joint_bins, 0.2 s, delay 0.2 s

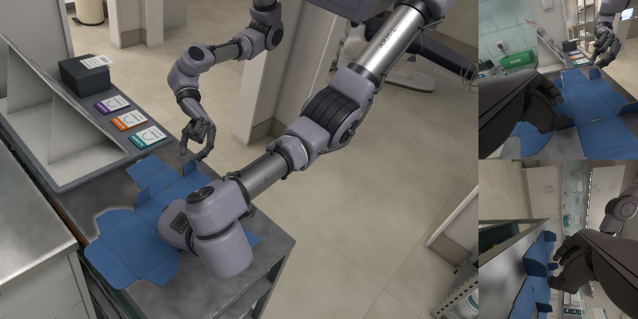R joints -24 -3 118 62 -66 -130, 350 -81 70, 73 30 -61, -22 95 21, 30, tips 15 24 124, 22 69 125, 5 69 125, -11 40 66, -27 38 60. L joints 38 -4 51 47 -100 -69, 510 81 79, -38 -20 -90, -15 98 -16, 24, tips 16 -28 123, 22 -66 125, 5 -68 125, -11 -40 64, -27 -38 58. Torso joints 658. Base. Camera 837 384 697, -61 -40 -68, -65 75 15

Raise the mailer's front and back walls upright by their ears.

130 130 120 135 130 122 46 128 131 128 128 126 128 128 125 128 128 128 128 128 128 127 134 129 110 130 136 119 43 128 126 128 128 129 128 128 132 128 128 128 128 128 128 128 128 128 128 128
